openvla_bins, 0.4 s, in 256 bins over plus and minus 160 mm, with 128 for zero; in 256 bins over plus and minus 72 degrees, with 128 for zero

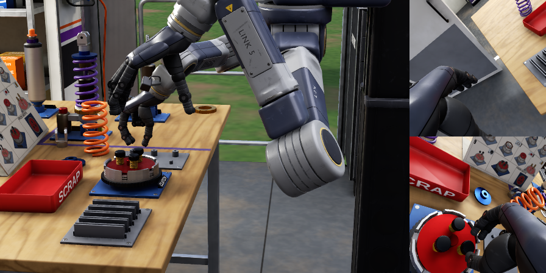R -165 9 1686, 1 95 30, -88 -13 45, 27, tips 15 27 124, 24 68 125, 6 69 125, -10 40 66, -21 39 59. L -84 -50 1121, 1 96 29, 99 3 -14, 96, tips 15 12 123, 21 -106 124, 4 -106 125, -13 -107 122, -28 -104 102. Base. Camera 603, -1 -96 -29

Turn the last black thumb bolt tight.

129 139 132 128 128 128 79 127 121 130 129 130 129 128 130 129 128 129 128 128 128 129 128 128 128 128 128 128 255 128 128 128 128 128 128 128 128 128 128 128 128 128 128 128 128 128 128
